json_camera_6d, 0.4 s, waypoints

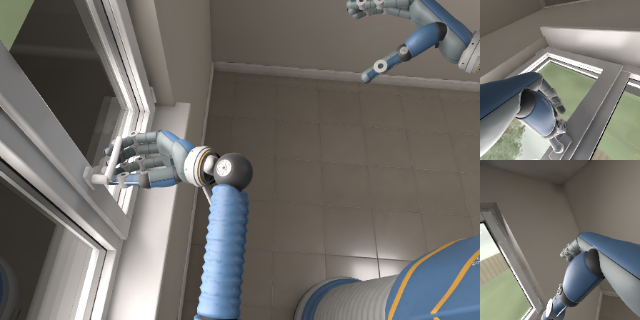R 291 -286 846, -89 19 41, -11 -97 20, 154, tips 26 -17 196, 37 167 199, 7 168 200, -22 168 194. L -298 32 877, -98 21 -2, 13 52 -85, 20, tips 27 -52 198, 37 -98 200, 7 -98 199, -23 -101 194. Camera 2264, 4 -47 -88
{"right": {"position": [0.291, -0.286, 0.846], "rotation": [-0.436, -0.132, -0.890, -0.115, -0.973, 0.200], "gripper": 0.154, "thumb": [0.026, -0.017, 0.196], "index": [0.037, 0.167, 0.199], "middle": [0.007, 0.168, 0.200], "ring": [-0.022, 0.168, 0.194]}, "left": {"position": [-0.298, 0.032, 0.877], "rotation": [0.169, 0.828, 0.534, 0.127, 0.519, -0.845], "gripper": 0.020, "thumb": [0.027, -0.052, 0.198], "index": [0.037, -0.098, 0.200], "middle": [0.007, -0.098, 0.199], "ring": [-0.023, -0.101, 0.194]}}

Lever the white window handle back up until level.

{"right": {"position": [0.291, -0.285, 0.845], "rotation": [-0.436, -0.131, -0.890, -0.114, -0.973, 0.199], "gripper": 0.154, "thumb": [0.026, -0.017, 0.196], "index": [0.037, 0.167, 0.199], "middle": [0.007, 0.168, 0.200], "ring": [-0.022, 0.168, 0.194]}, "left": {"position": [-0.298, 0.012, 0.859], "rotation": [0.192, 0.720, 0.667, 0.115, 0.659, -0.743], "gripper": 0.020, "thumb": [0.027, -0.052, 0.198], "index": [0.038, -0.097, 0.200], "middle": [0.007, -0.098, 0.200], "ring": [-0.026, -0.101, 0.194]}}
